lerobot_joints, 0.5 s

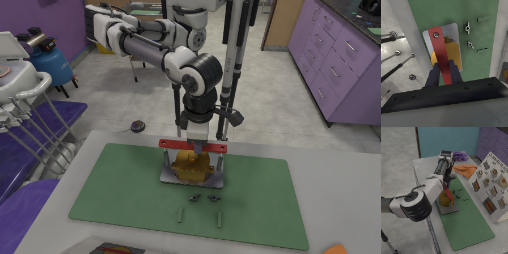R joints 27 110 -88 103 110 -87 149, 673 222 146, -1 0 -100, 95 30 -1, 24. Torso joints 633. Base. Camera 965 336 565, -61 -29 -74, -41 91 -1
{"j1.pos": 26.7, "j2.pos": 109.9, "j3.pos": -88.2, "j4.pos": 103.5, "j5.pos": 110.0, "j6.pos": -87.3, "j7.pos": 148.9, "grip.pos": 22, "t1.pos": 632.6, "forward.pos": 0.0, "left.pos": 0.0, "turn_left.pos": 0.0}

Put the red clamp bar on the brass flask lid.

{"j1.pos": 26.5, "j2.pos": 109.5, "j3.pos": -88.7, "j4.pos": 103.8, "j5.pos": 109.5, "j6.pos": -86.9, "j7.pos": 149.3, "grip.pos": 13, "t1.pos": 632.7, "forward.pos": -0.1, "left.pos": -0.2, "turn_left.pos": 0.0}
